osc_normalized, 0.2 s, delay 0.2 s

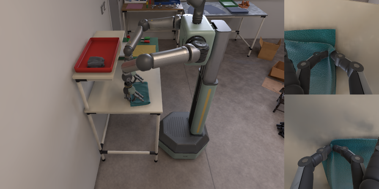R 527 -51 20, -4 0 -100, -100 -6 4, 1, tips 0 -9 145, 23 99 133, 0 9 146, -23 98 133. L 515 185 21, -6 0 -100, 100 5 -6, 1, tips 0 6 145, 23 -98 133, 0 -13 145, -23 -96 135. Base. Camera 366 1243 1039, 4 -74 -67, -100 -3 -2

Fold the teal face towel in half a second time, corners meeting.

[-0.033, 0.000, 0.091, 0.000, 0.000, 0.000, 1.00, 0.000, 0.000, 0.000, 0.000, -0.025, 0.017, 0.000, 0.000, 0.000, 0.000, -0.025, 0.013, -0.034, -0.001, 0.093, 0.000, 0.000, 0.000, 1.00, 0.000, 0.000, 0.000, 0.000, 0.020, 0.011, 0.000, 0.000, 0.000, 0.000, 0.008, 0.006, 0.000, 0.000, 0.000]
